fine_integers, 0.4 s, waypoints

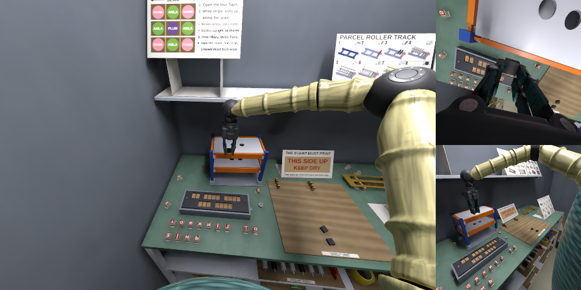R 767 11 327, -1 0 -100, 9 -100 0, 26. Base. Camera 138 8 806, 81 8 -58, 10 -100 0
76677,1071,32694,31370,1484,-102,2594,0,0,0

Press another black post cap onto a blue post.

78262,10464,32575,31387,1248,13,1317,-4,0,-5
